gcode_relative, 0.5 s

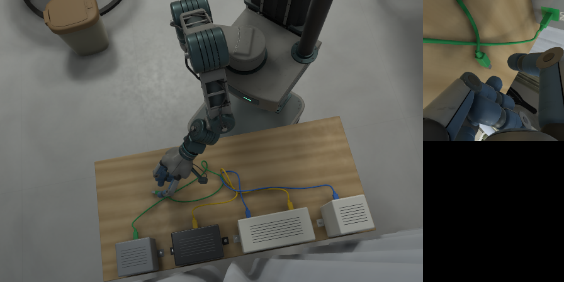R 573 18 53, 73 -22 -64, 36 -68 64, 0, tips 0 22 127, 39 0 157, 0 -18 95, 3 0 148. Base. Camera 632 345 1211, -23 -23 -95, -59 81 -5

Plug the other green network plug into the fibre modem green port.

G91 G1 X2.8 Y-1.0 Z-29.9 A0.3 B-0.6 C-0.1 S0.3
